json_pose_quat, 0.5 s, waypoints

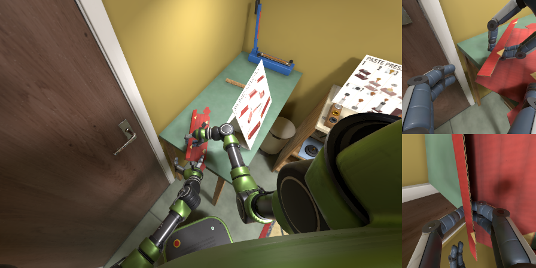R 556 -121 846, 28 54 -79, -36 -71 -61, 0, tips 0 -11 145, 12 3 144, -12 3 145. L 467 -62 850, 92 17 -35, 8 -96 -26, 121, tips 0 106 124, 12 -33 147, -12 -33 147. Base. Head -20 57. Camera 95 -22 1660, 51 -19 -84, -34 -94 0
{"right": {"position": [0.556, -0.121, 0.846], "rotation": [0.313, -0.920, 0.222, -0.077], "gripper": 0.000, "thumb": [0.000, -0.011, 0.145], "index": [0.012, 0.003, 0.144], "middle": [-0.012, 0.003, 0.145]}, "left": {"position": [0.467, -0.062, 0.850], "rotation": [0.131, -0.821, 0.043, -0.553], "gripper": 0.121, "thumb": [0.000, 0.106, 0.124], "index": [0.012, -0.033, 0.147], "middle": [-0.012, -0.033, 0.147]}, "base": [0.000, 0.000, 0.000], "head": [-0.351, 0.999]}

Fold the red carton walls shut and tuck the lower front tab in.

{"right": {"position": [0.554, -0.124, 0.841], "rotation": [0.332, -0.913, 0.221, -0.082], "thumb": [0.000, 0.013, 0.131], "index": [0.012, -0.009, 0.138], "middle": [-0.012, -0.018, 0.133]}, "left": {"position": [0.466, -0.058, 0.838], "rotation": [0.172, -0.816, 0.067, -0.548], "gripper": 0.102, "thumb": [0.000, 0.092, 0.137], "middle": [-0.012, -0.032, 0.147]}, "base": [0.000, 0.000, -0.001], "head": [-0.352, 0.999]}
